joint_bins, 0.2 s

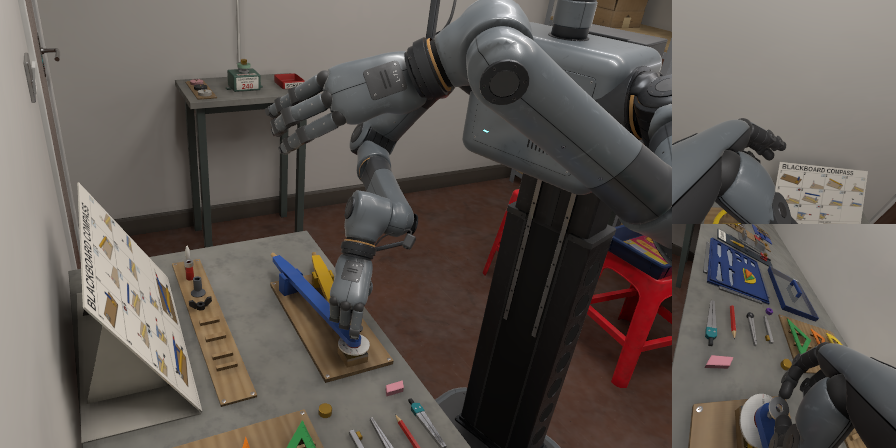R joints 5 40 -49 120 12 -57 28, 444 -77 82, 1 -1 -100, 83 55 0, 7, tips 17 29 108, 25 61 109, 6 44 65, -13 42 58. L joints 63 46 -24 86 -97 67 -129, 612 1 558, -10 -76 -64, -99 12 2, 96, tips 17 13 122, 29 -106 124, 6 -107 125, -18 -107 121. Torso joints 753. Camera 1057 527 791, -59 -64 -49, -76 65 6

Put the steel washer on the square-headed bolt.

128 128 128 127 129 129 127 0 128 128 128 128 128 128 128 128 128 128 128 128 128 128 128 128 128 128 128 255 128 128 128 128 128 128 128 128 128 128 128 128 128
